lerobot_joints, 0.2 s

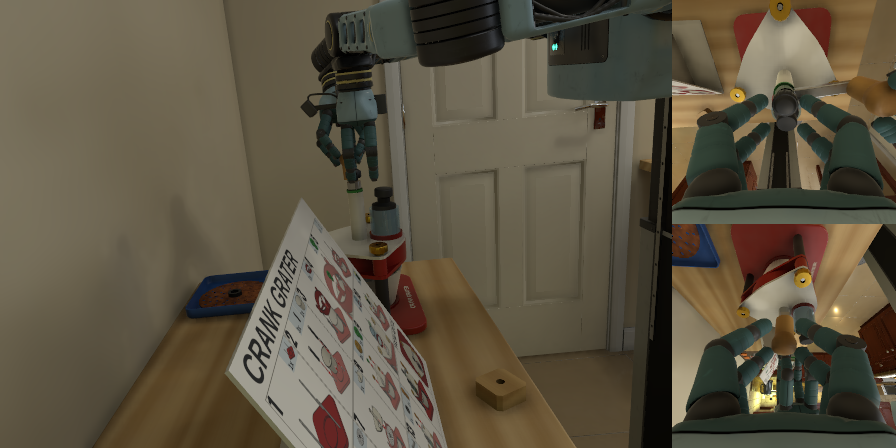R joints 81 60 -86 102 -68 69 32, 471 -165 272, -4 53 -85, -100 -6 0, 23, tips 18 -20 131, 19 20 131, -19 20 131, -19 -21 132. L joints 82 5 -84 81 -98 94 -19, 447 -57 257, -1 0 -100, -7 -100 0, 32, tips 18 24 131, 19 -24 131, -19 -24 131, -19 24 131. Torso joints 810. Base. Camera 480 814 414, 2 -96 -27, -99 0 -10
{"right_j1.pos": 81.4, "right_j2.pos": 60.2, "right_j3.pos": -86.0, "right_j4.pos": 101.8, "right_j5.pos": -68.3, "right_j6.pos": 68.9, "right_j7.pos": 32.3, "right_grip.pos": 21, "right_thumb_x.pos": 18.4, "right_thumb_y.pos": -19.8, "right_thumb_z.pos": 130.8, "right_index_x.pos": 18.6, "right_index_y.pos": 19.7, "right_index_z.pos": 130.8, "right_middle_x.pos": -18.6, "right_middle_y.pos": 19.9, "right_middle_z.pos": 131.1, "right_ring_x.pos": -18.6, "right_ring_y.pos": -20.5, "right_ring_z.pos": 131.7, "left_j1.pos": 82.1, "left_j2.pos": 5.0, "left_j3.pos": -84.2, "left_j4.pos": 81.4, "left_j5.pos": -98.4, "left_j6.pos": 93.7, "left_j7.pos": -18.6, "left_grip.pos": 28, "left_thumb_x.pos": 18.4, "left_thumb_y.pos": 23.7, "left_thumb_z.pos": 131.2, "left_index_x.pos": 18.6, "left_index_y.pos": -24.0, "left_index_z.pos": 130.9, "left_middle_x.pos": -18.6, "left_middle_y.pos": -23.7, "left_middle_z.pos": 131.1, "left_ring_x.pos": -18.6, "left_ring_y.pos": 23.8, "left_ring_z.pos": 130.9, "t1.pos": 809.7, "forward.pos": 0.0, "left.pos": 0.0, "turn_left.pos": 0.0}

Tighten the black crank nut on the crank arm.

{"right_j1.pos": 81.4, "right_j2.pos": 60.2, "right_j3.pos": -86.0, "right_j4.pos": 101.8, "right_j5.pos": -68.3, "right_j6.pos": 68.9, "right_j7.pos": 32.4, "right_grip.pos": 21, "right_thumb_x.pos": 18.4, "right_thumb_y.pos": -20.0, "right_thumb_z.pos": 130.9, "right_index_x.pos": 18.6, "right_index_y.pos": 20.1, "right_index_z.pos": 130.9, "right_middle_x.pos": -18.6, "right_middle_y.pos": 18.4, "right_middle_z.pos": 130.2, "right_ring_x.pos": -18.6, "right_ring_y.pos": -20.8, "right_ring_z.pos": 131.0, "left_j1.pos": 81.2, "left_j2.pos": 2.3, "left_j3.pos": -83.0, "left_j4.pos": 78.2, "left_j5.pos": -99.8, "left_j6.pos": 94.4, "left_j7.pos": 20.7, "left_grip.pos": 29, "left_thumb_x.pos": 18.4, "left_thumb_y.pos": 24.4, "left_thumb_z.pos": 131.1, "left_index_x.pos": 18.6, "left_index_y.pos": -24.6, "left_index_z.pos": 130.9, "left_middle_x.pos": -18.6, "left_middle_y.pos": -23.3, "left_middle_z.pos": 130.8, "left_ring_x.pos": -18.6, "left_ring_y.pos": 23.8, "left_ring_z.pos": 130.4, "t1.pos": 809.7, "forward.pos": -0.1, "left.pos": -0.1, "turn_left.pos": 0.0}
